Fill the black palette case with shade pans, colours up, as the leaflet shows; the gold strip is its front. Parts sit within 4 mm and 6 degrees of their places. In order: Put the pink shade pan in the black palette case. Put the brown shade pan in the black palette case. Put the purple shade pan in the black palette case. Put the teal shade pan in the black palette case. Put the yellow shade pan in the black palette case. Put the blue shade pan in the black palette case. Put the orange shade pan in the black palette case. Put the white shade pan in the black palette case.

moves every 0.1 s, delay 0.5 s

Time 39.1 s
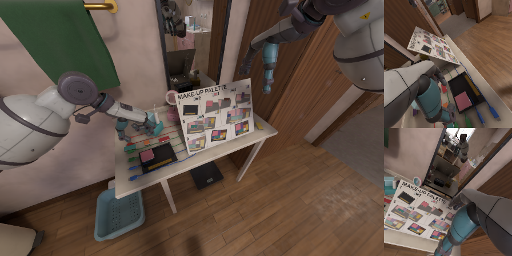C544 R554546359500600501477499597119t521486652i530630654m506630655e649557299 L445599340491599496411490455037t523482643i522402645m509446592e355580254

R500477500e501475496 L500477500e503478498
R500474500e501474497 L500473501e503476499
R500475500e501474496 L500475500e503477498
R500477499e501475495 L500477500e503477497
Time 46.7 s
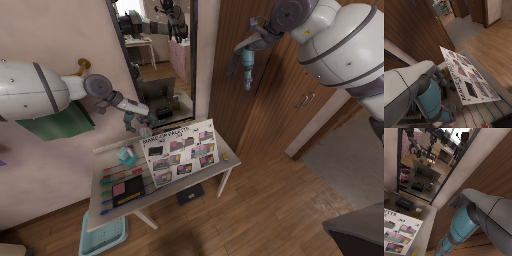C544 R549556382500600500477500597119t521486652i530630654m506630655e645557311 L440609362491600496411490456037t523482643i522402645m509446592e351523272

hold
hold
hold
hold
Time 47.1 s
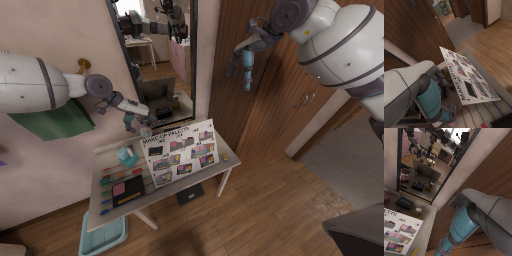C544 R549556381500600500477500597119t521486652i530630654m506630655e645557311 L440609362491600496411490456037t523482643i522402645m509446592e355511274

L499495507500502500500t500499497i501501497e498509502
L497491514500505501500t501496492i502504492e497518505
L495488525499510501500t501496492i502504492e504519514
L495485536499516501500t501496494i501504495e514515525
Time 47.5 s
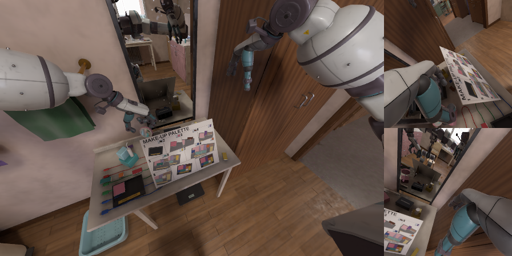C544 R549556382500600500477500597119t521486652i530630654m506630655e645557311 L440610362491599496411490456037t523482643i522402645m509446592e357508274

L501493548499523502500t500496497i500504498e528518541
L508509553499529503500t500499501i499500500e541528555
L518526549500530503500t500499501i500502499m500500499e548532556
L524541538500528503500t500501499m500500501e550535551
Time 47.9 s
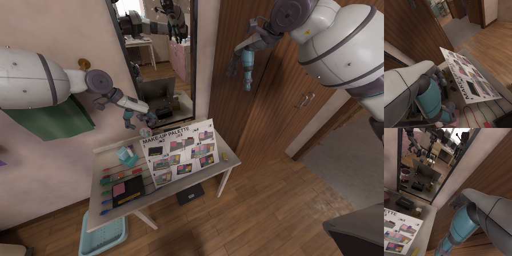C544 R549556381500600500477500597119t521486652i530630654m506630655e645557311 L439607366490599497409489460032t523479638i524406639m509446592e356511275

L527553525500524503500t500500499i500501499m500500501e547537543
L528555516501521503500t500499500i500502500m499500500e543535535
L527556510502518503500t501497499i501504499m500500496e538534527
L527557506501515502500t501495498i501505499e536534522
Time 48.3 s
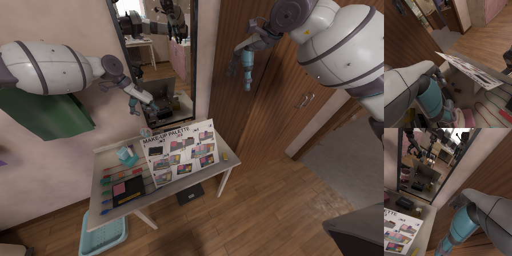C544 R549556382500600500477500597119t521486652i530630654m506630655e645557311 L440606386487599500401487495028t524475635i524409636m509446592e367520291

L527558504501513502500t501499499i500498500m500500501e535534518
L527558502501512502500t500501500i499497501e534535515
L525558501502511502500e534535512
L523557500502510501500e534535510
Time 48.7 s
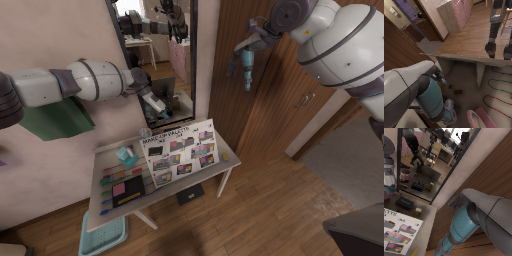C544 R549556381500600500477500597119t521486652i530630654m506630655e645557311 L451627396485599504405484528026t524475634i525411635m508446592e386535309

L519549499501508501500e529531507
L513540498501506501500e523526504
L507527499e514518501
L502515501e508509500
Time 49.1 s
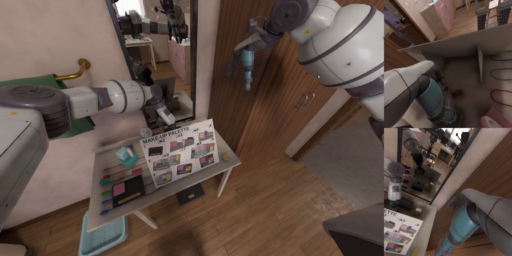C544 R549556381500600500477500597119t521486652i530630654m506630655e645557311 L462651398484598507413482545024t524473633i525411635m508446592e401550317

L501509499e504506500
Le500503501
hold
L500500500500501500500
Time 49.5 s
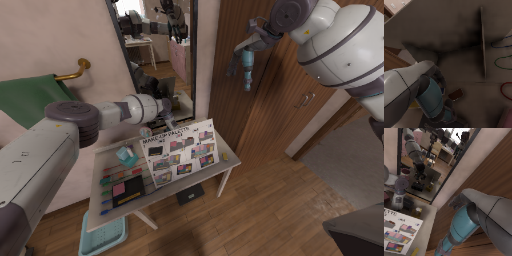C544 R549556381500600500477500597119t521486652i530630654m506630655e645557311 L469671397484598510418481554025t524473633i525411635m508446592e414564321

hold
L500500500500500500500
L500501500
L500506498
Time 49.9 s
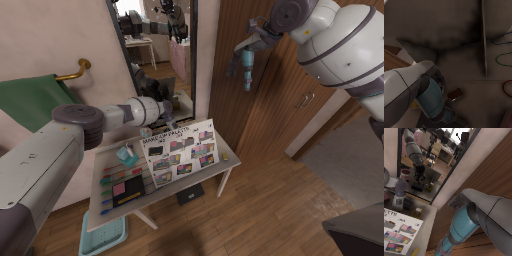C544 R549556382500600500477500597119t521486652i530630654m506630655e645557311 L469674398484598511418481554025t524473633i525411635m508446592e416567321

L501512496
L501519496500501500500
L501522496
L500522498
L499519500e508510500
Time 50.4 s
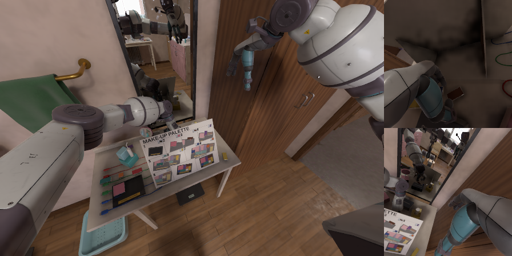C544 R549556382500600500477500597119t521486652i530630654m506630655e645557311 L469674398484598511419481555025t524473633i525411635m508446592e416567321

L499514500e507507500
L499509501
hold
L499502499
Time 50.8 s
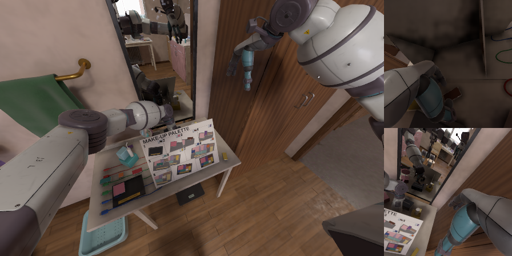C544 R549556382500600500477500597119t521486652i530630654m506630655e645557311 L470681396484598510419481555025t524473633i525411635m508446592e418572320

hold
hold
Lt500499500i500501500
hold
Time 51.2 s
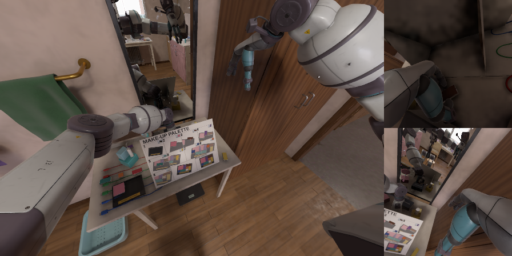C544 R549556381500600500477500597119t521486652i530630654m506630655e645557311 L469687396484598511419481555025t524473633i525411635m508446592e421576320

Lt500496499i500503499m500500499
Lt500493498i501507498m500500496
L500501501t500491498i501509498
Lt501493499m500500496
Lt500504502i499495502m500500504
Li500498502
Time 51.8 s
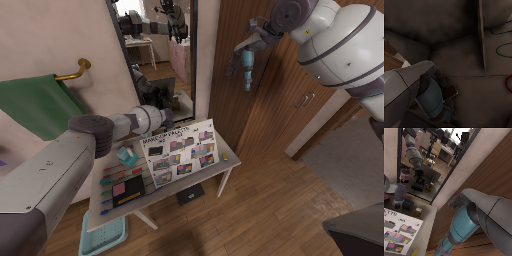C544 R549556381500600500477500597119t521486652i530630654m506630655e645557311 L469687396484598510419481555023t524473633i525412635m508446592e421576320

Lt500499500i500503500m500500501
Lt500493498i501509498m500500496
Lt500491497i501509497
Lt500492498i501508498m500500496
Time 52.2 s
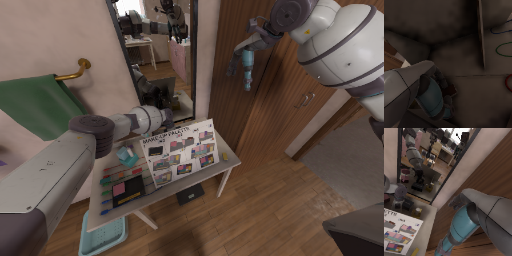C544 R549556381500600500477500597119t521486652i530630654m506630655e645557311 L469688396484598511419481555012t524465632i526419633m508446588e421577320

Lm500500496
Lt501491497i501509497m500500496
Li502510497m500500496
Lt501490496m500500496
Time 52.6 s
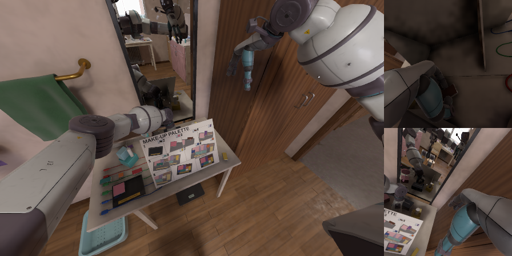C544 R549556381500600500477500597119t521486652i530630654m506630655e645557311 L469688396484598511419481555012t524466632i526421634m508446590e421577320

hold
Lm500499497
L499501499
L500497496500501500500
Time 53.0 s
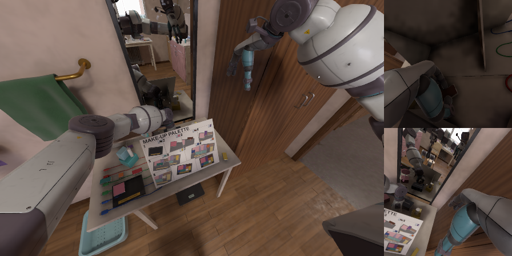C544 R549556382500600500477500597119t521486652i530630654m506630655e645557311 L469687396484598511419481555011t524465633i526421635m508446585e421576320

L500491494500502500500
L497480494500504500500
L494469496500504500500e482476501
L489456497500505500500e478467500
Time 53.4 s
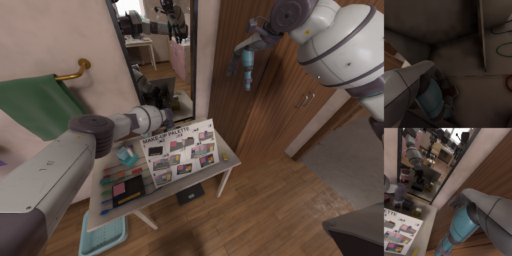C544 R549556382500600500477500597119t521486652i530630654m506630655e645557311 L469687396484598511419481555011t524465634i527421635m508446580e421576320

L485447497499506500500e476463499
L481441498499506499500e475462497
L480442498499506499500e477464496
L479442499499506500500e479465495
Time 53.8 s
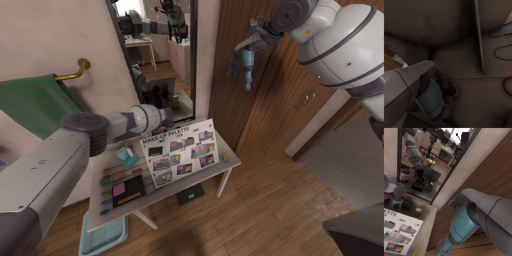C544 R549556381500600500477500597119t521486652i530630654m506630655e645557310 L469683394484598511421481558012t524465633i527421636m508445579e417573319

L478443498498506500500e480467494
L477445496498506500500e480469492
L477445495499506500500e481469490
L475446493499506500500e480469488
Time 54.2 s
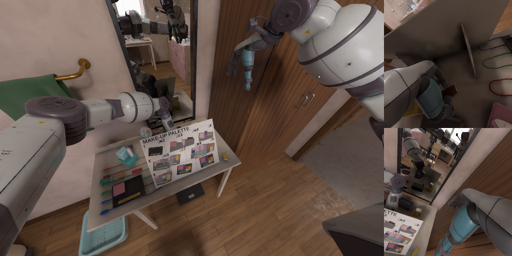C544 R549556382500600500477500597119t521486652i530630654m506630655e645557311 L463663393485598513426480564012t524465633i527421636m508445579e406558319

L472447489499506500500e478470485
L468452482498506501500e473472481
L464453476499506501500e468471475
L461467465498506501500e463478469
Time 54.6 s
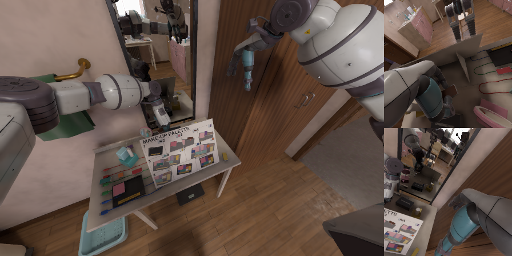C544 R549556381500600500477500597119t521486652i530630654m506630655e645557310 L454639392487598514432481570012t524465633i527421636m508445579e396543315

L459480458499505500500e459484464
L462501452499505500500e459494463
L468519451498505500500e463504465
L477533454498504500500e470512471
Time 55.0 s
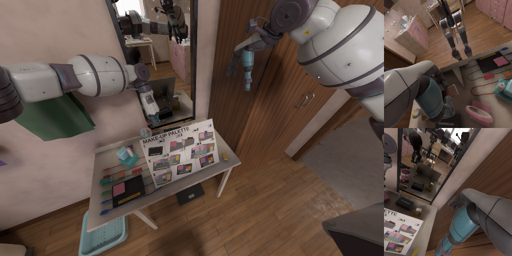C544 R549556381500600500477500597119t521486652i530630654m506630655e645557310 L442617387488598515438480576012t524465633i527421636m508445579e386530309

L483540459499504500500e475515474
L489548462499504499500e481520480
L492551466499503499500e485522484
L494553469500503499500e489523488
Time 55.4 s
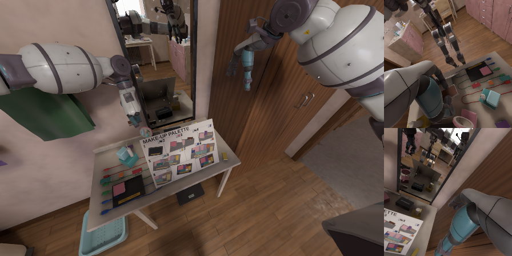C544 R549556382500600500477500597119t521486652i530630654m506630655e645557311 L426608371489598516445480581012t524465633i527421636m508445579e369523294

L496555471500503499500e491524491
L498555473500503499500e494524494
L500556474500503499500t502491497i501510495m500499499e497526496
L501557477500503499500e500526499
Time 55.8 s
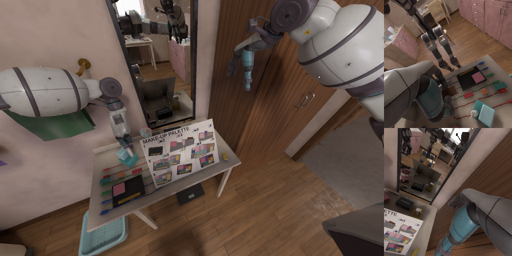C544 R549556381500600500477500597119t521486652i530630654m506630655e645557311 L419625352490598516450481584012t524465633i527421636m508445579e358529282

L501557480500502500500e502527501
L501552484e504526504
L501540490501501501500e504520504
L501527495e505513504
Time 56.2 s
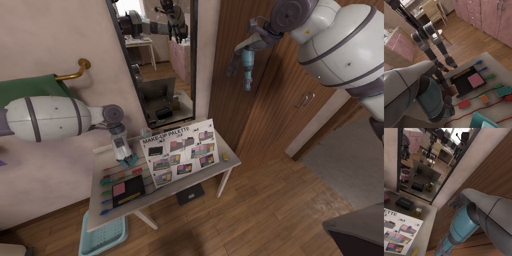C544 R549556381500600500477500597119t521486652i530630654m506630655e645557311 L417648340492598516453482587012t524465633i527421636m508445579e354539278

L501518497
L500507500
hold
hold
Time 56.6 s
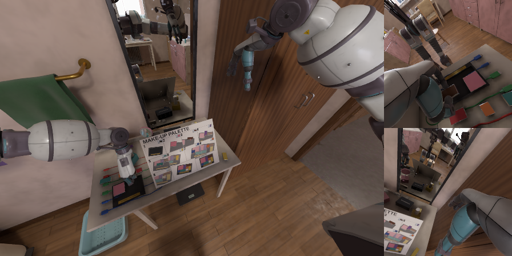C544 R549556381500600500477500597119t521486652i530630654m506630655e645557311 L417671332492598516456482588012t525466634i526422635m508444578e355551279

hold
L500501500
L501502501497500499500
L502504503495500498500
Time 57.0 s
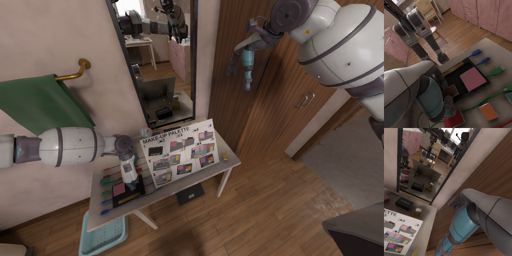C544 R549556382500600500477500597119t521486652i530630654m506630655e645557311 L417680331492598517457481588012t525466634i526422635m508444578e356555281

L502505503494501498500
L502506502494501498500
L501505502
L501505501
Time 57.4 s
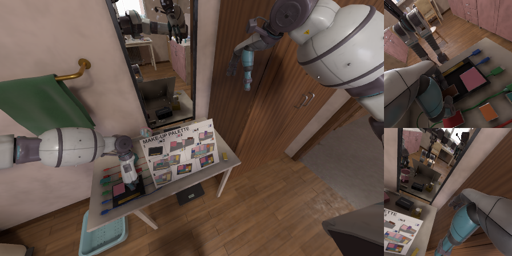C544 R549556382500600500477500597119t521486652i530630654m506630655e645557311 L417680331492598517457481588012t525466634i526422635m508444578e356555281

L500506500
L500506499
L500506500
L500505500t500490496
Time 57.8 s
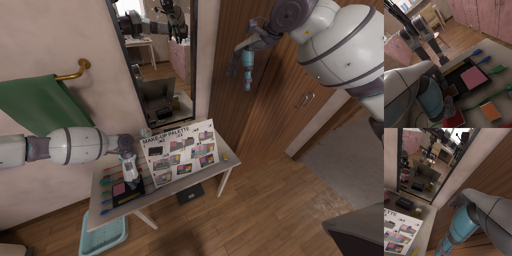C544 R549556382500600500477500597119t521486652i530630654m506630655e645557311 L418682331495600509457490590012t525466634i526422635m508444578e359559283

L500505500e502500503
hold
hold
hold
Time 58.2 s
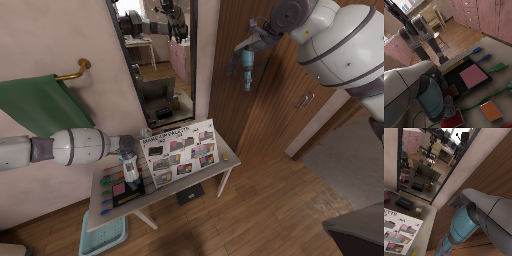C544 R549556382500600500477500597119t521486652i530630654m506630655e645557311 L419685331495600508457490590012t525466634i526422635m508444578e360561284

L500500502
L501500504t500492497i501507497
Lt500497499i500502499
Lt500501500i500499500
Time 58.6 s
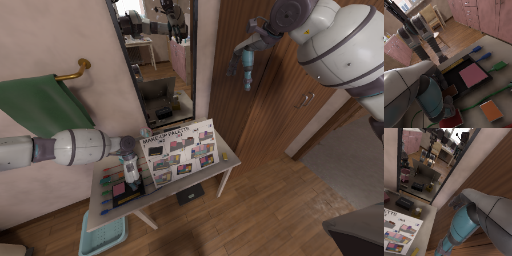C544 R549556381500600500477500597119t521486652i530630654m506630655e645557311 L419686331495600509457490590012t525466634i526422635m508444578e361561285

L500499501
Lt500502500i500499500
Lt500502500i500499500
Lt500502500i499498500
Lt500501500
